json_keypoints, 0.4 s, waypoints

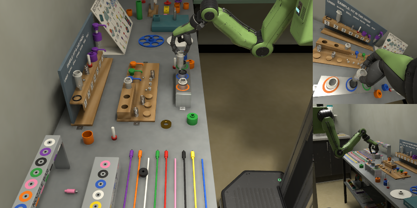R 480 -256 208, 0 0 -100, 91 -42 0, 21, tips 16 28 124, 24 65 125, 6 63 125, -10 43 55. Base. Camera 510 925 857, 6 -78 -62, -100 -5 -3
{"arm": {"points": [479.7, -256.2, 328.1, 461.8, -247.4, 208.0, 498.7, -264.2, 208.1], "thumb": [15.6, 28.0, 124.2], "index": [23.5, 64.5, 125.2], "middle": [6.3, 62.7, 125.0], "ring": [-9.9, 43.1, 55.5]}, "base": [0.0, 0.0, 0.000]}

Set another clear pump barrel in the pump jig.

{"arm": {"points": [470.5, -261.0, 323.3, 458.6, -255.8, 203.4, 481.7, -266.9, 203.3], "thumb": [17.1, 44.5, 119.6], "index": [22.9, 56.4, 122.3], "middle": [6.1, 55.6, 122.0], "ring": [-9.9, 42.3, 56.0]}}
